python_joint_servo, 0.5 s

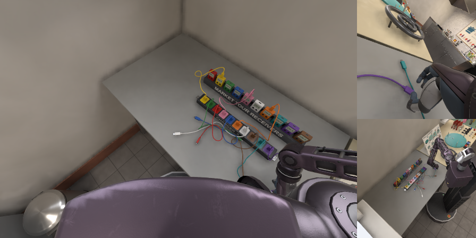R joints 68 86 -130 120 75 -72 -148, 110 -375 824, -2 0 -100, -99 -12 2, 14, tips 14 21 90, 14 58 92, 5 37 63, -8 34 55, -18 33 50. Torso joints 730. Base. Head 0 63. Camera 112 -3 1431, 46 0 -89, 0 -100 0
arm.servo_j([1.195, 1.502, -2.269, 2.102, 1.307, -1.258, -2.585])
arm.gripper.move(0.014)
arm.move_thumb(0.014, 0.021, 0.090)
arm.move_index(0.014, 0.058, 0.092)
arm.move_middle(0.005, 0.037, 0.063)
arm.move_ring(-0.008, 0.034, 0.055)
arm.move_little(-0.018, 0.033, 0.050)
torso.move(0.730)
base.move(0.000, 0.000, 0.000)
head.move(-0.001, 1.099)

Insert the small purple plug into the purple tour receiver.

arm.servo_j([1.144, 1.427, -2.283, 2.005, 1.316, -1.177, -2.606])
arm.move_index(0.015, 0.058, 0.091)
arm.move_middle(0.005, 0.036, 0.063)
arm.move_little(-0.017, 0.033, 0.050)
head.move(0.002, 1.098)
